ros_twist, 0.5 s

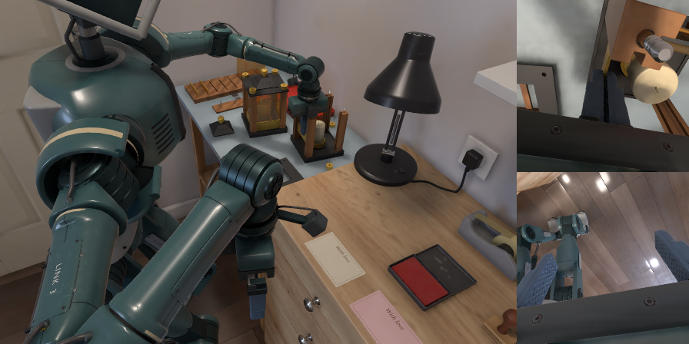R 269 -349 1075, 0 -1 -100, 0 -100 1, 110. L 508 295 869, 0 1 -100, 98 18 0, 2. Base. Camera 236 -692 1597, 9 74 -67, 99 -13 0

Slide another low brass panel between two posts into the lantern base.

right_twist: {linear: {x: 0.000, y: 0.000, z: 0.000}, angular: {x: 0.00, y: 0.00, z: 0.00}}
right_gripper: {position: 0.110}
left_twist: {linear: {x: 0.000, y: -0.001, z: -0.063}, angular: {x: 0.00, y: 0.00, z: 0.00}}
left_gripper: {position: 0.000}
cmd_vel: {linear: {x: 0.000, y: 0.000}, angular: {z: 0.000}}
